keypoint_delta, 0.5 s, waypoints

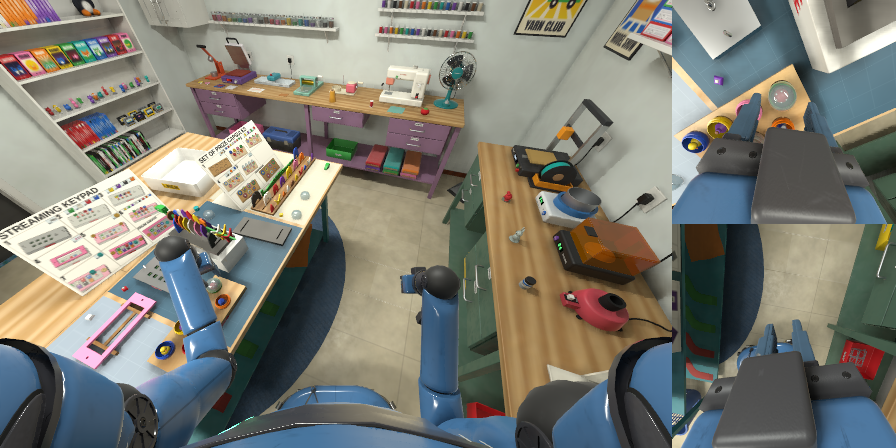R 233 664 325, 0 91 41, 100 0 1, 25. L -449 705 375, -10 98 17, 86 0 51, 63. Base. Head 0 49. Camera 1630, 0 75 66, 100 0 0

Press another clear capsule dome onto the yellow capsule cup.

R500500500 L518495492502498503499499508 B500500500 E499500
